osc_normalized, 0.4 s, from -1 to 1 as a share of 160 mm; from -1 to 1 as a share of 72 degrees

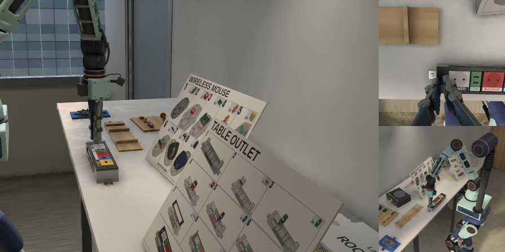R 353 188 70, 0 0 -100, 27 -96 0, 8. Base. Camera 142 -1212 502, 34 90 -27, 94 -34 3

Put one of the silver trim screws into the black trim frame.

[-0.003, -0.001, -0.028, 0.000, 0.000, 0.000, 1.00, 0.000, 0.000, 0.000]
